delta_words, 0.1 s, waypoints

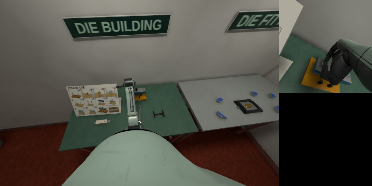R -94 718 596, -1 100 1, 3 -1 100, 4, tips 23 39 128, 25 71 130, 8 54 78, -14 51 69. Base. Head -6 52. Camera 846, 0 79 61, 100 0 0

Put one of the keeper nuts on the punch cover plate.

R left 1 down 5 cw 1 close 4t501503499i500497499m500500501r500500500 B500500500
